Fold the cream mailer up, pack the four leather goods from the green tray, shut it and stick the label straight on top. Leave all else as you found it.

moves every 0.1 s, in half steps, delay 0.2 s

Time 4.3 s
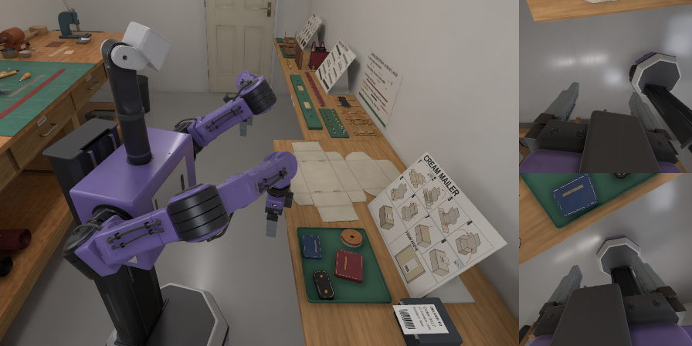C537 R523682423500600500478500403094e481605354 L495676561500600500478500403094e506602480

hold
R500494500 L500494500
R500482500e500482500 L500482500e500482500
R500462500e500464500 L500462500e500464500
R500444500e499446499 L500444500e499446499
R499434499e497440500 L499434499e499440499
R499434499e497440500 L499434499e497440497
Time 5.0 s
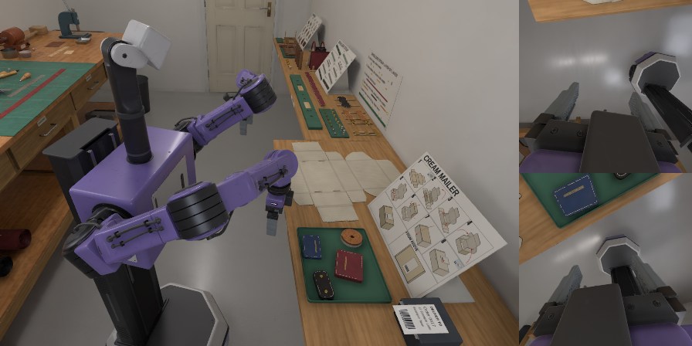C537 R523680424500600500478500403094e480603354 L495675561500600500478500403094e506600480

R499440499e499444499 L500440500e499444499
R500446500e500446500 L500444500e500446500
R500454500e503450500 L500454500e503448503
R500470500e504460501 L500470500e503460503
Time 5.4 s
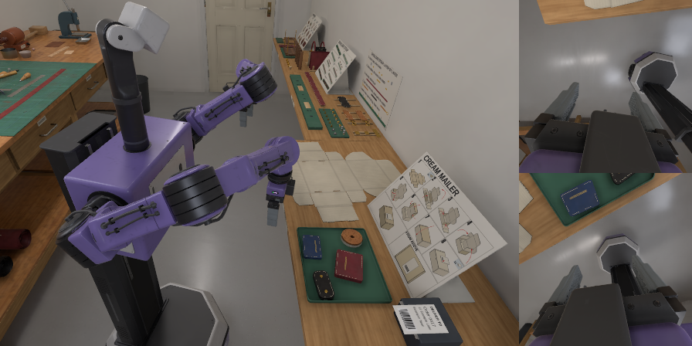C537 R522669423500600500478500403094e480593354 L495664561500600500478500402094e506590480

Le503478503
hold
hold
hold
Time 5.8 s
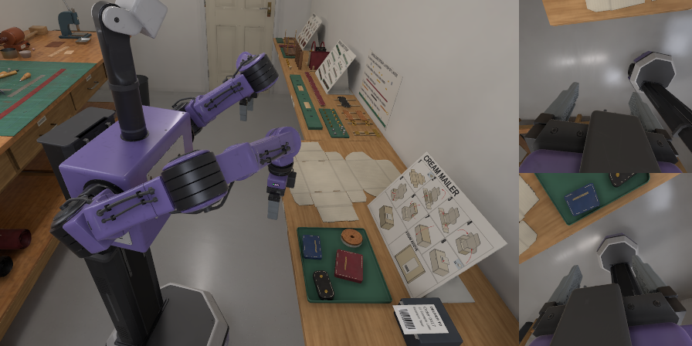C537 R522663423500600500478500403094e481586354 L495658561500600500478500403094e506583480

hold
hold
B500500503
B500500509
B500500518
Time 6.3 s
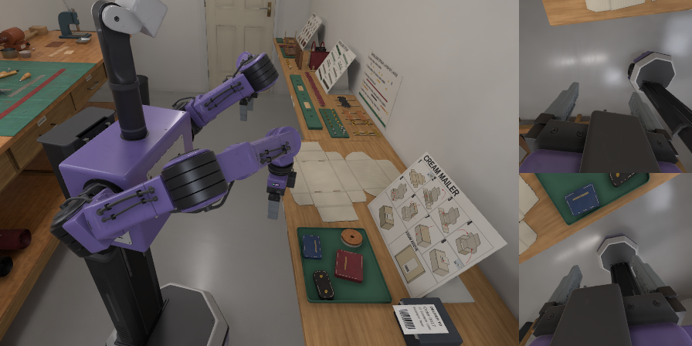C537 R522663423500600500478500403094e481586354 L495658561500600500478500402094e506583480

B500500527
L497500503 B500500536
R498500504 B500500543
B500500551
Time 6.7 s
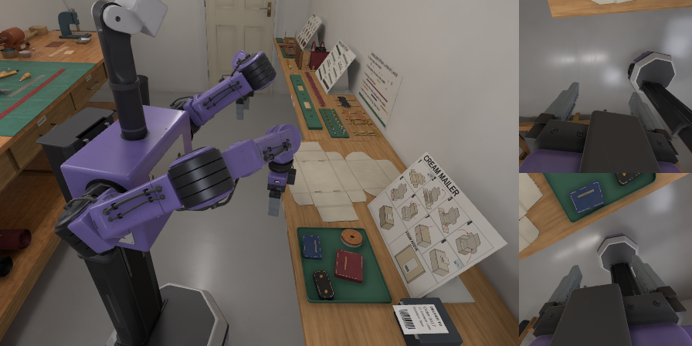C537 R523663428500600500482500402094e484586357 L489658564500600500482500402094e504583484

L497500500 B500500557
B500500564
B500500569
L498498501 B500500574
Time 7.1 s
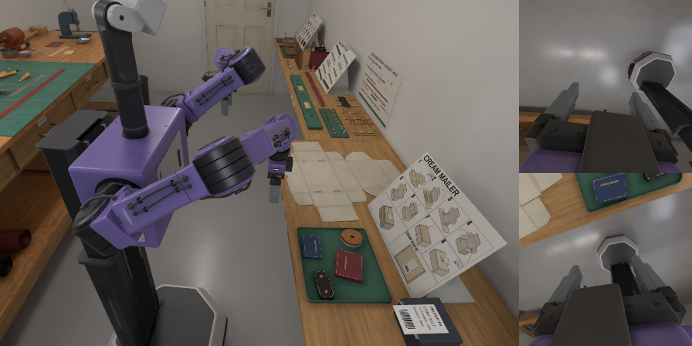C537 R522663441500600500494500400094e493586367 L472658572500600500494500400094e495583495

R498498501 B500500578
L498498501 B500500582
L497500499 B500500585
B500500587
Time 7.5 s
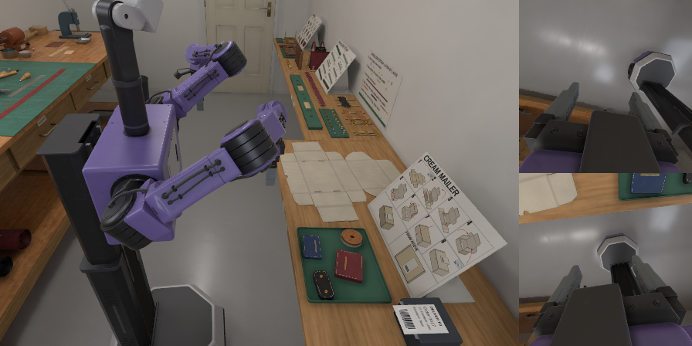C537 R516663464500600500516500401094e503586384 L438658581500600500516500401094e479583510

L498500499 B500500589
B500500589
B500500589
B500500587
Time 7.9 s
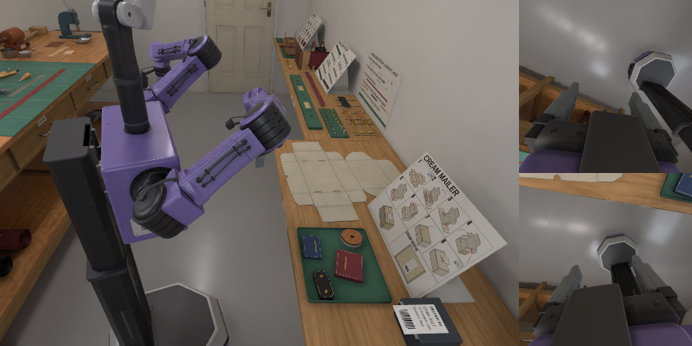C537 R505663484500600500537500407094e511586406 L404658581500600500537500407094e457583523

B500500585
B500500582
B500500578
B500500573
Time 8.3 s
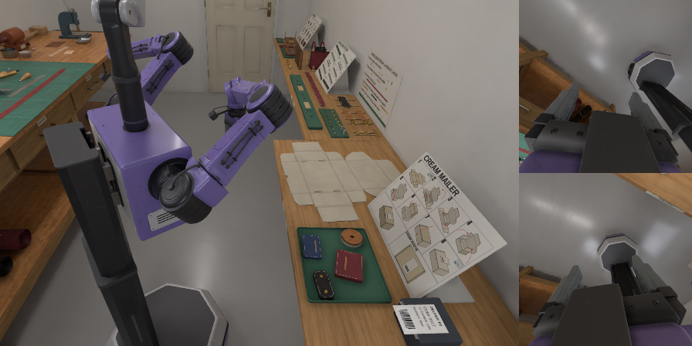C537 R485663507500600500561500421094e513586430 L361658572500600500561500421094e431583530

B500500568
B500500563
L502498501 B500500556
R503500499 B500500549
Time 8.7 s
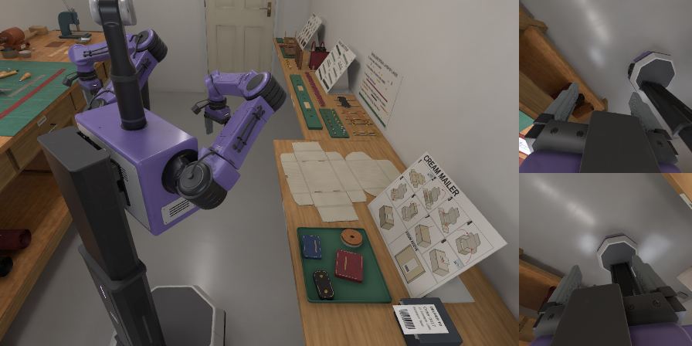C537 R467663519500600500577500436094e510586450 L332658557500600500577500436094e409583530

B500500541
B500500534
L504500502 B500500525
B500500517
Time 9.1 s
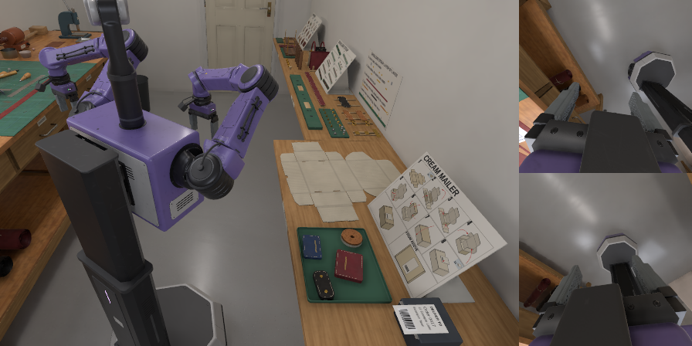C537 R453663526500600500585500447094e505586463 L314658543500600500585500447094e394583528

R503500499 L504500502 B500500508
B503500503
B511500500
B522500499
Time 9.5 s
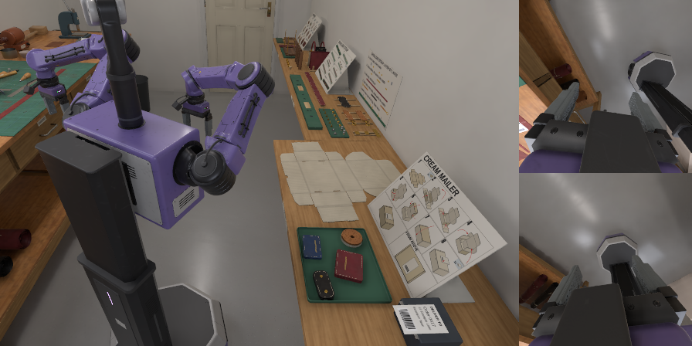C537 R448663527500600500588500452094e503586468 L308658538500600500588500452094e389583527

B533500499
B542500499
B551500499
B558500499
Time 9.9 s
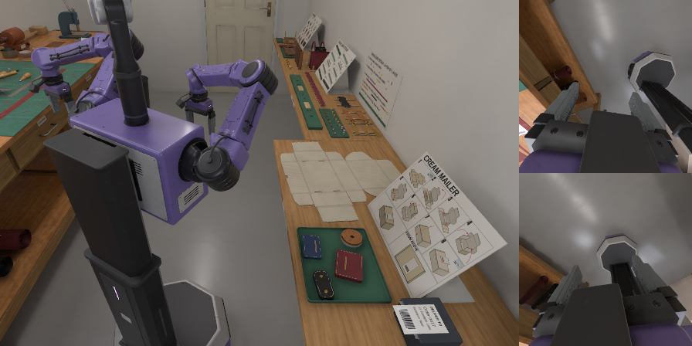C537 R450662532500600501588500452094e507586475 L310657542500600501588500452094e393583534

B564500500
B568500500
B572500499
B573500499
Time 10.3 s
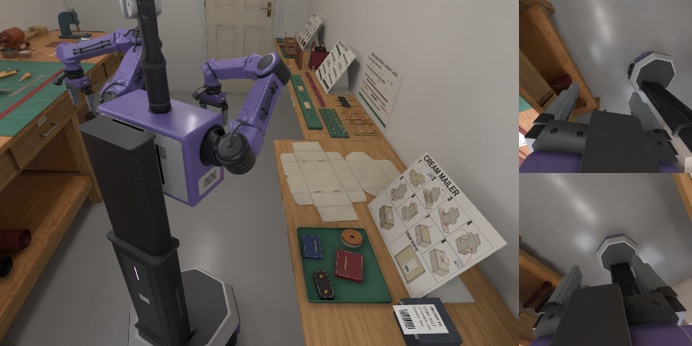C537 R462663554500600500588500452094e518586495 L323658565500600500588500452094e404583554

B572500499
B570500499
B566500499
B561500500
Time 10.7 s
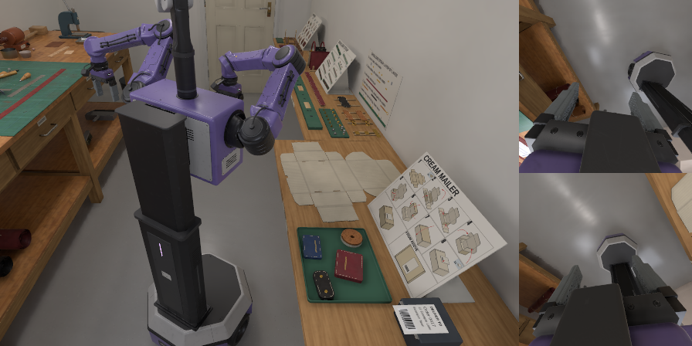C537 R477663580500600500588500452094e532586520 L337658591500600500588500452094e418583580

B554500500
B546500500
B536500499
B526500500
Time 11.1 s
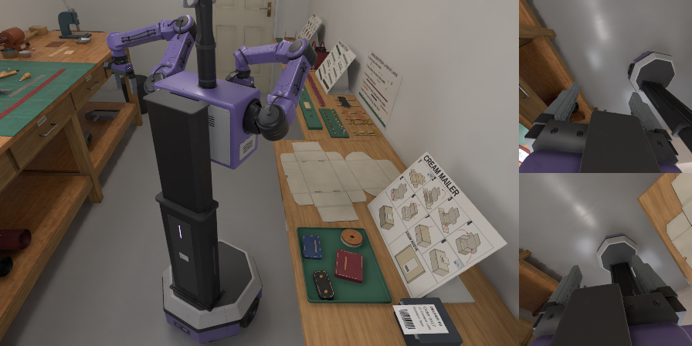C537 R488663600500600500588500452094e545586543 L348658611500600500588500452094e430583602

B515500500
B505500499
B500500492
B499500483
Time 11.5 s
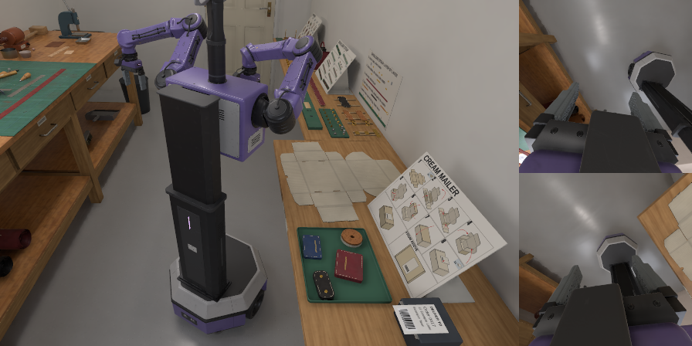C537 R495663613500600500588500452094e550586553 L355658624500600500588500452094e436583612

B500500471
L505500503 B500500461
R506500501 L507500503 B500500451
B500500443
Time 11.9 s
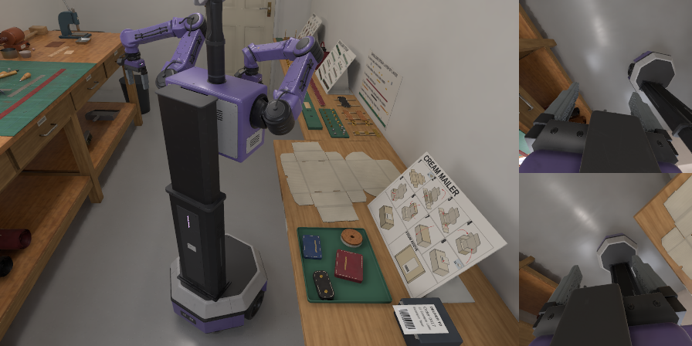C537 R499663610500600500585500448094e552586549 L359658628500600500585500448094e440583613

R501498496 L503498499 B500500436
B500500429
B500500423
B500500419
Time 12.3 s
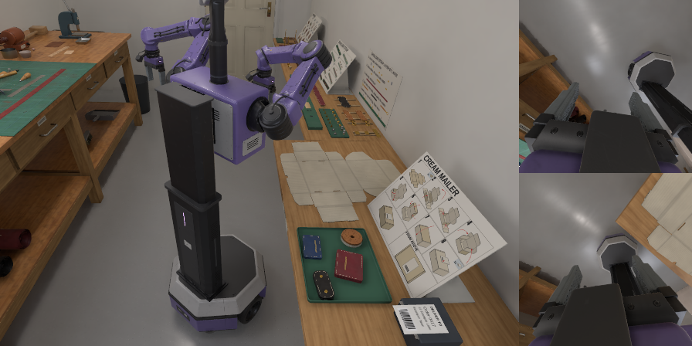C537 R514663604500600500576500435094e557586535 L380658643500600500576500435094e457583615

R502500498 B500500416
B500500415
L500498498 B500500414
B500500416
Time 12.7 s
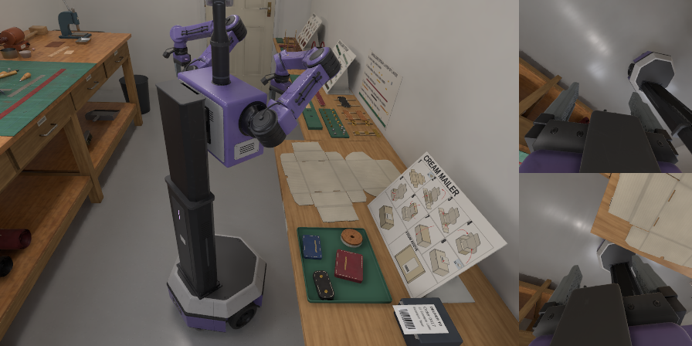C537 R534663590500600500560500420094e560586513 L412658658500600500560500420094e480583614

B500500418
L500500500 B500500422
B500500427
B500500435
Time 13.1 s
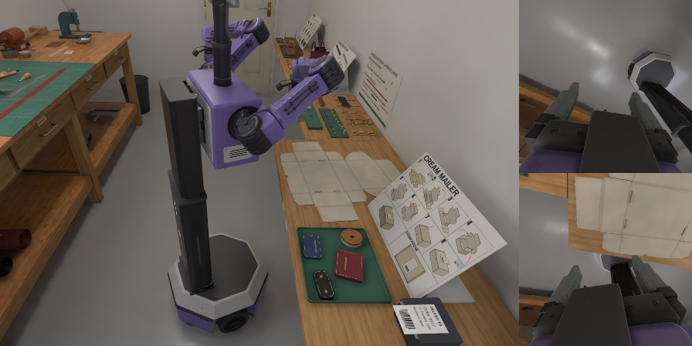C537 R551663571500600500539500408094e557586490 L448658666500600500539500408094e505583607

B500500442
R499500503 L498500501 B500500451
L496500501 B500500460
B500500470
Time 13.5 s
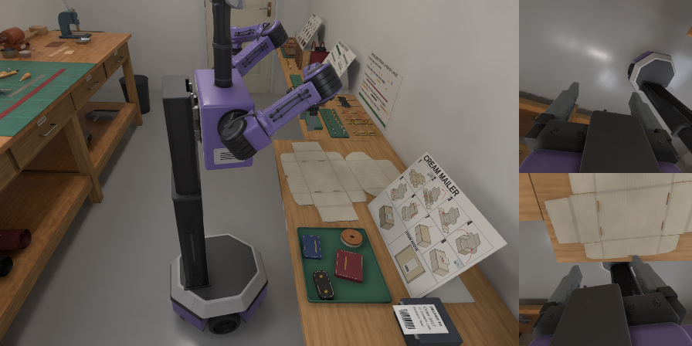C537 R560663555500600500523500403094e552586472 L475658666500600500523500403094e522584597

B500500480
hold
R498500501 L496500500
hold
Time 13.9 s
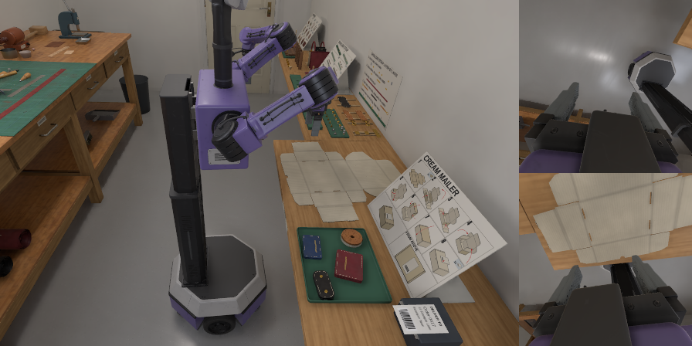C537 R564663544500600500512500401094e548586464 L492658664500600500512500401094e530583592

hold
hold
R500500500
hold
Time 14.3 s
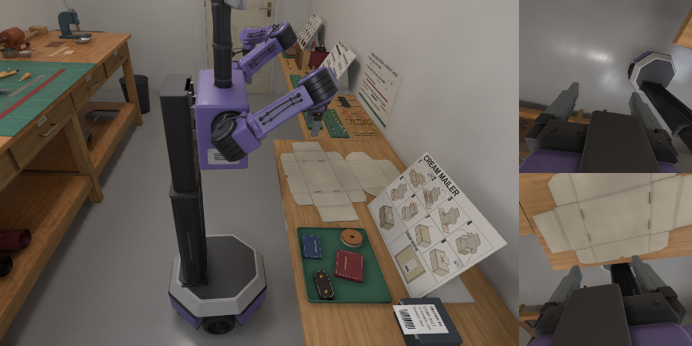C537 R564663544500600500511500401094e547586464 L492658664500600500511500401094e530583592

hold
E499500
E485504
E459511
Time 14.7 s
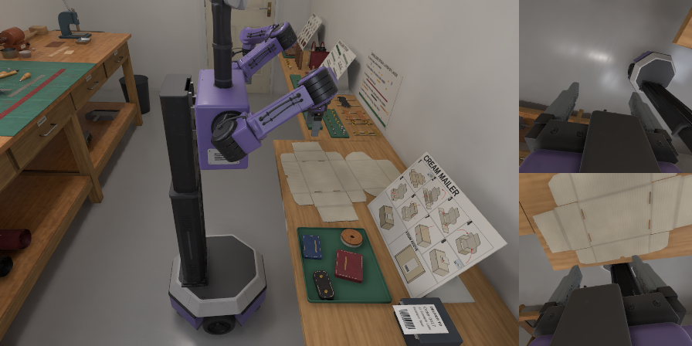C537 R564663544500600500511500401094e547586464 L492658664500600500511500401094e530583592

E424521
E391529
E367535
E356538
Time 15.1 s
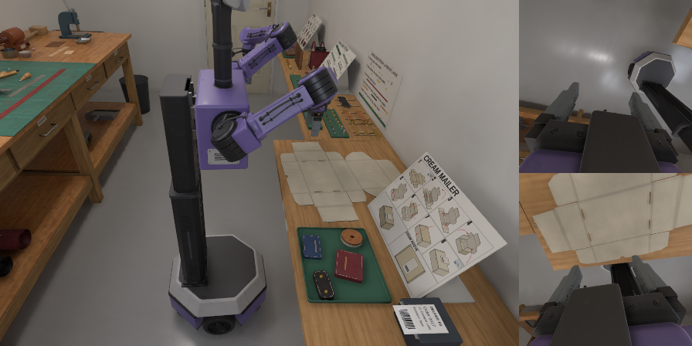C537 R564663544500600500511500401094e547586464 L492658664500600500511500401094e530583592

E361537
E381532
E413523
hold
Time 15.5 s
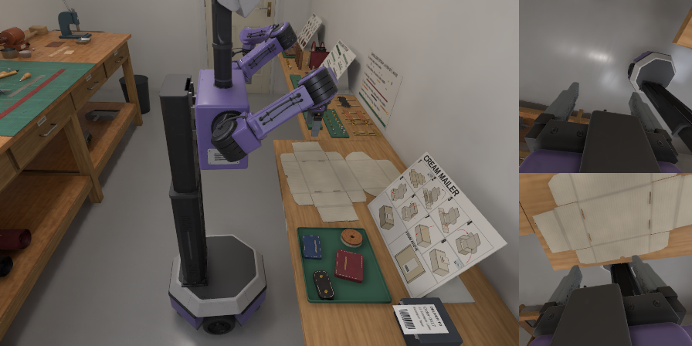C537 R564663544500600500511500401094e547586464 L492658664500600500511500401094e530583592

hold
hold
hold
hold
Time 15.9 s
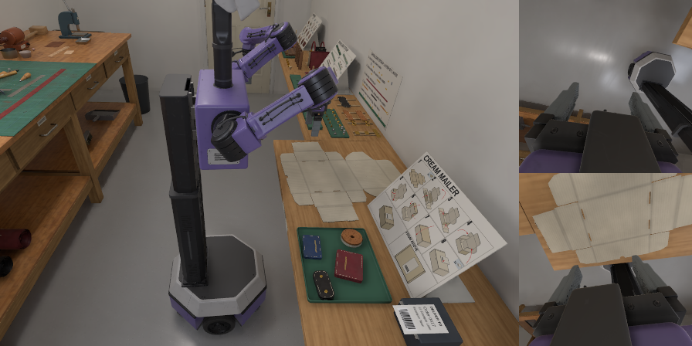C537 R564663544500600500511500401094e547586464 L492658664500600500511500401094e530583592

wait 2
R500458500
R500416500
R500380500
R498370498
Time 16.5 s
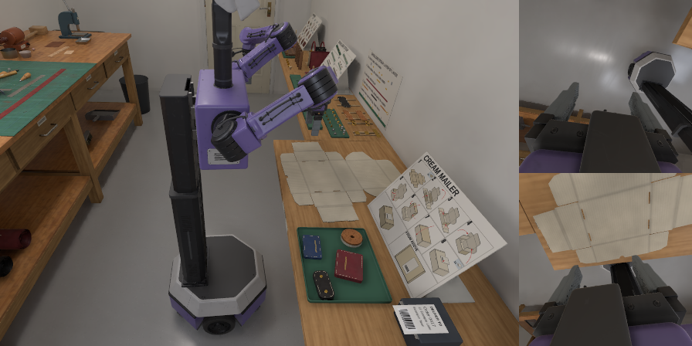C537 R564660544500600500511500401094e547586464 L492658664500600500511500401094e530583592

R498366498
R498372500
R498408500
R498450500
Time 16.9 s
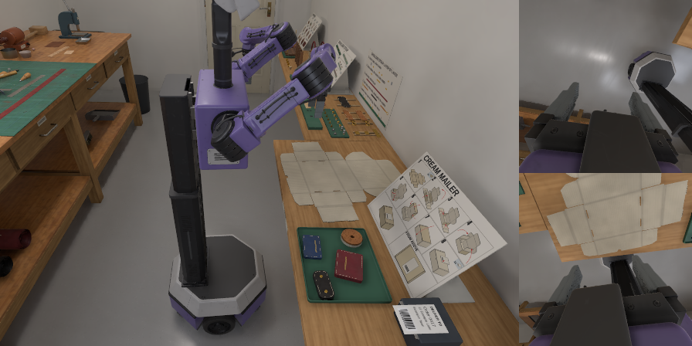C537 R564640544500600500511500401094e542579463 L492658664500600500511500401094e530583592

hold
hold
hold
R500500500
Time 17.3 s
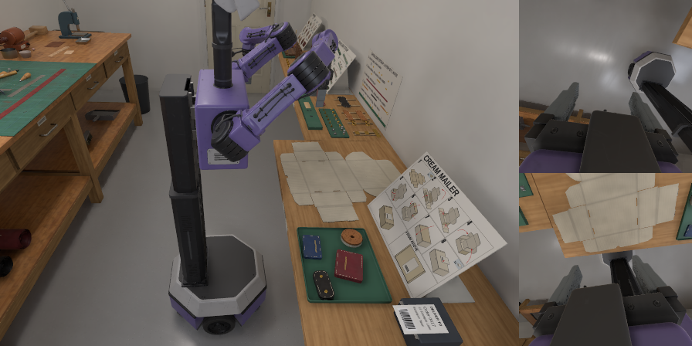C537 R564631544500600500511500401094e539576463 L492658664500600500511500401094e530583592

R502500500
R506500501500502496500
R518502504501504490500
R532502506504508482500
R547500509507512473500
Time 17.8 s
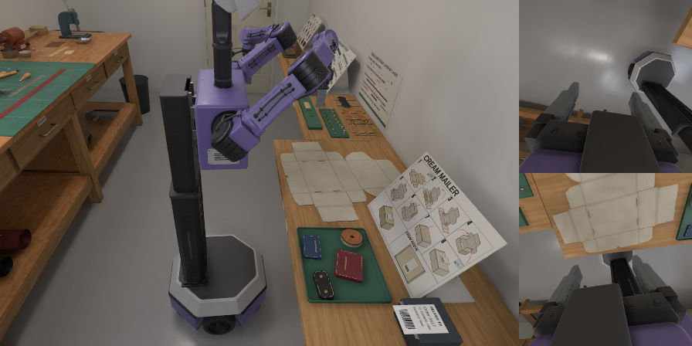C537 R564631544500600500511500401094e539576464 L492658664500600500511500401094e530583592

R561496513510516463500
R574492519513518455500
R586484526518520448500
R595474535525520442500
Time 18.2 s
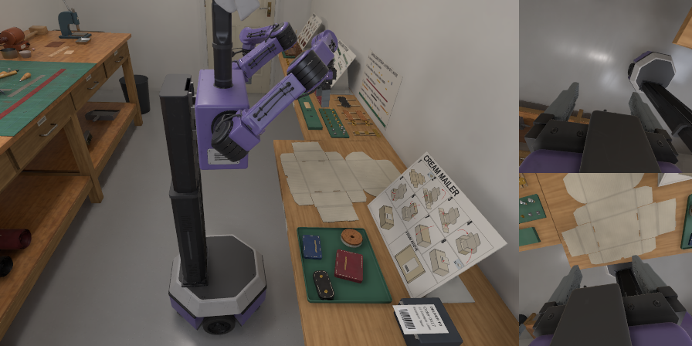C537 R572631546516599503504503400094e538575463 L492658664500600500511500401094e530583592

R598460543531518437500
R597444553540514434500
R587428564548508433500
R574416577556500434500
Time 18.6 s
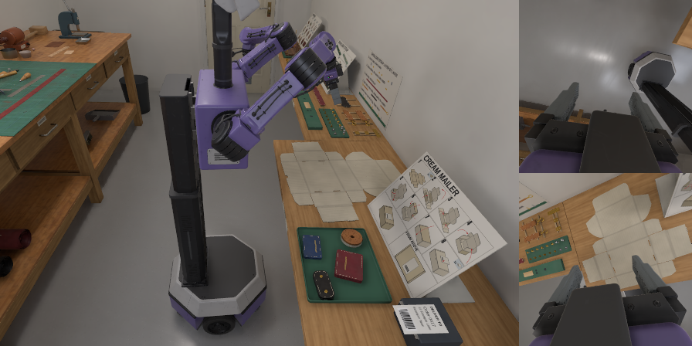C537 R587627551546588512496516401094e537574464 L492658664500600500511500401094e530583592

R552406589560488436500
R527400600563476443500e493492495
R494400608564462451500e491490495
R461408612561450461500e489490495
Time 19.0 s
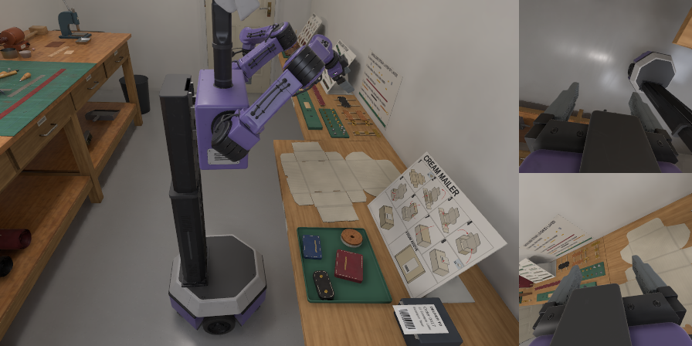C537 R599614563573559534507544410094e536573464 L492658664500600500511500401094e530583592

R431424609554438472500e491490493
R416444597544430483500e493492491
R417466573529426495500e496492483
R435486539513428506500e499496476
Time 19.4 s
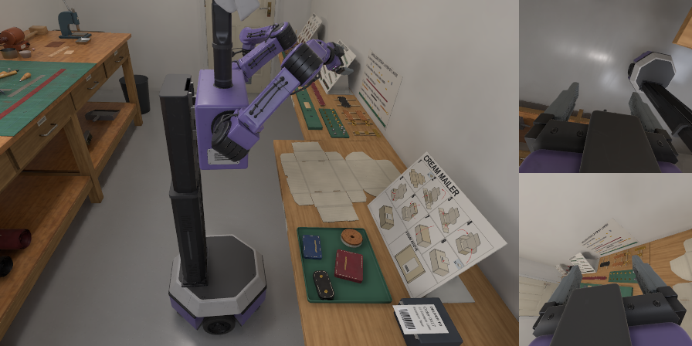C537 R595601579571530563535563431094e534571464 L492658664500600500511500401094e530583592

R462506502498436514500
R486522468486444519500e506500464
R503538440473452523500e506502462
R514554415463462526500e507502460
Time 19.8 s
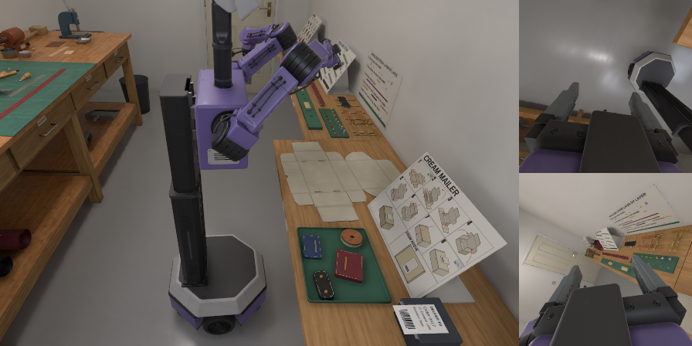C537 R583597587538522590557571458094e533570461 L492658664500600500511500401094e530583592

R524572394451472527500e506502462
R530582375442480528500e504502464
R537588355436490529500e504502466
R541588338432498528500e502502468
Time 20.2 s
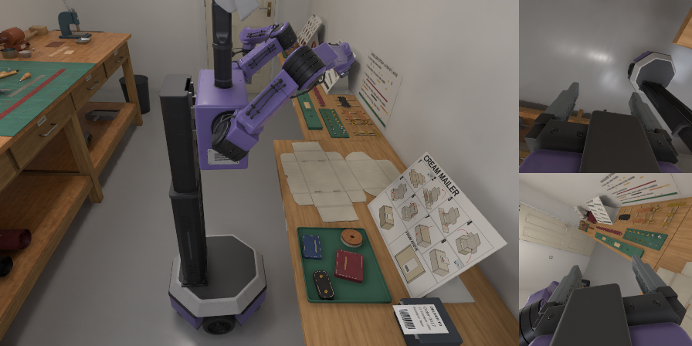C537 R585605575515543589557570457094e534570455 L492658664500600500511500401094e530583592

R544584326430506528500e501502470
R547576316429512524500e501502472
R545568314429518522500e501502474
R543558314431522518500e501504476
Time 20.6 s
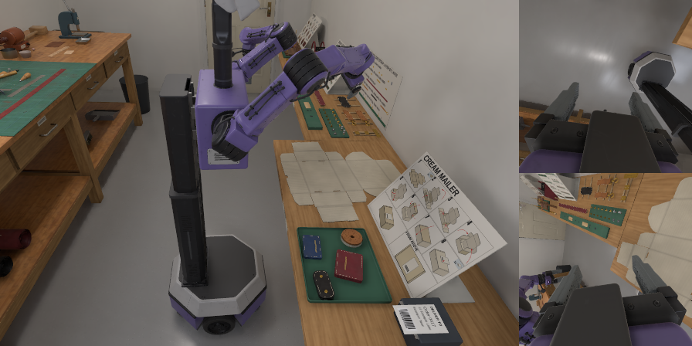C537 R591617553505569572549561438094e535571449 L492658664500600500511500401094e530583592

R539546319436524517500e500504480
R536534327440526513500e500504482
R531524338444524512500e500502484
R525516354449524508500e502502486
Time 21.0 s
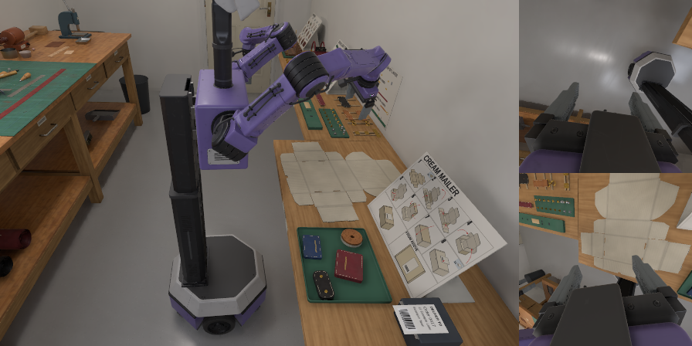C537 R598627524502591542536538415094e535571444 L492658664500600500511500401094e530583592

R521510374455520507500e501502488
R516506395463518504500e501502490
R512502417471514503500e501502494
R507500440480512502500e500502496
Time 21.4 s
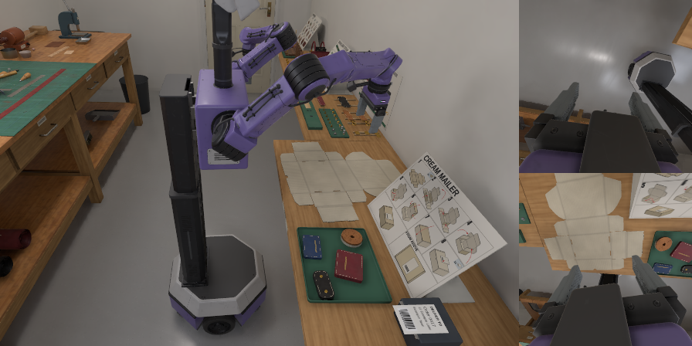C537 R603631498501599512521511403094e535572442 L492658664500600500511500401094e530583592

R504500462
R502500482494504501500
hold
hold
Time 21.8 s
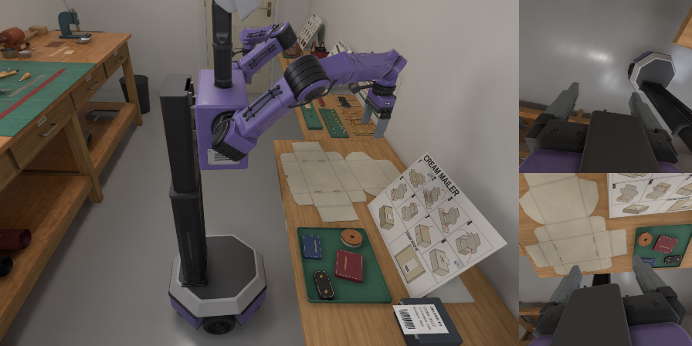C537 R604631489500600501515501401094e535572440 L492658664500600500511500401094e530583592

hold
hold
L502504500500502500500
L506512499500506500500e498496500
L512526499502514500500e496494498
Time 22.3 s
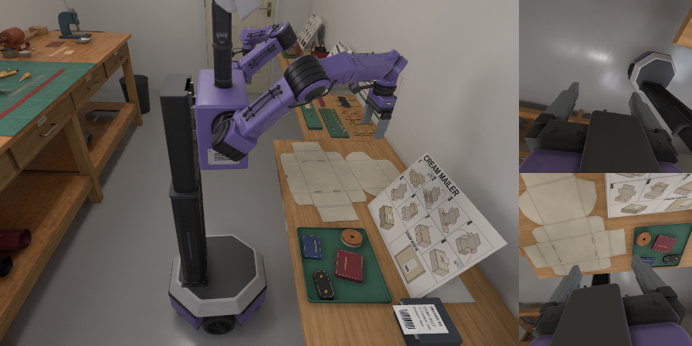C537 R604631488500600500514500401094e535572440 L492658664500600500511500401094e530583592

L520538498502522500500e492488497
L530550497504528502500e491486495
L541562497504536502500e489482495
L553570494508542501500e487480492
